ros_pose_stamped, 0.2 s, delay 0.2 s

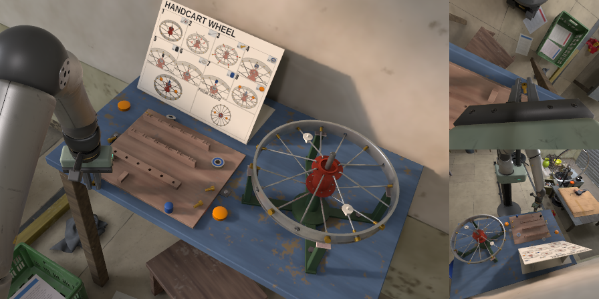R 500 204 4, 0 0 -100, -54 84 0, 11. Camera 37 -334 916, 61 26 -75, 48 -87 9
pose: {position: {x: 0.4997, y: 0.2036, z: 0.0039}, orientation: {x: -0.281, y: 0.960, z: -0.002, w: 0.001}}
gripper: {position: 0.0108}

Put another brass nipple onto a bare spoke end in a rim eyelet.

pose: {position: {x: 0.5001, y: 0.2031, z: 0.0069}, orientation: {x: -0.281, y: 0.960, z: -0.001, w: 0.000}}
gripper: {position: 0.0003}
